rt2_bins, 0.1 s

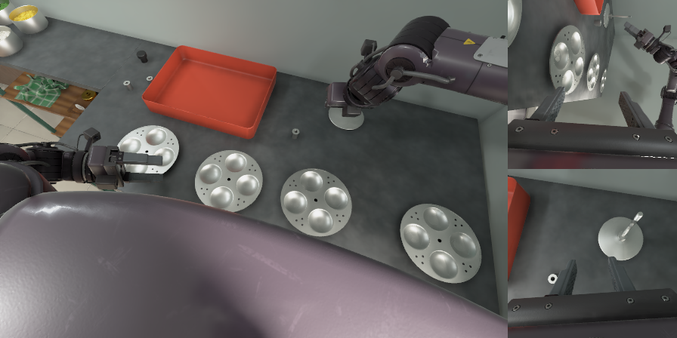R 588 -54 890, 48 13 -87, 27 -96 1, 46. L 256 309 891, 41 -85 -33, 14 -30 95, 80. Base. Camera 113 22 1366, 41 14 -90, 33 -94 0

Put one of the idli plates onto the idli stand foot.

0 114 141 121 130 128 141 148 128 128 128 128 128 128 70 128 128 128
